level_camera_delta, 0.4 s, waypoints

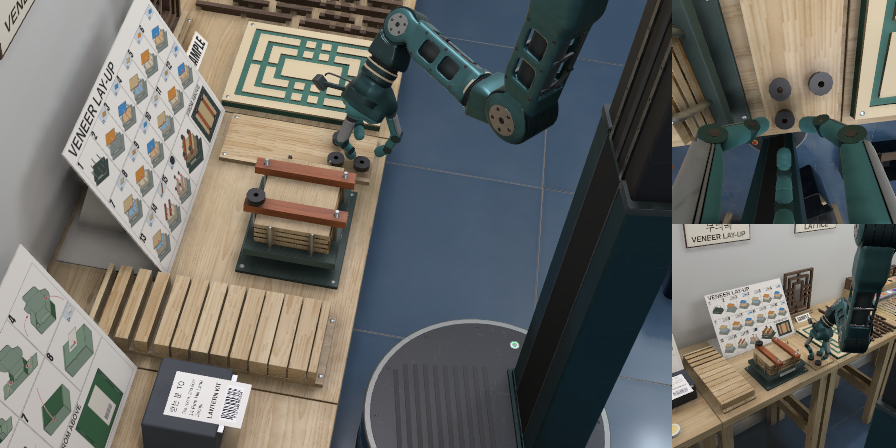R 150 1416 1432, -1 100 0, 74 0 68, 41, tips 0 -29 152, 25 15 152, -25 15 152. Base. Camera 1487, 5 75 66, 100 -7 0

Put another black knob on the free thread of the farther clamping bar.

R499536500500500500501t500501500i500500500m501499500 B500500500
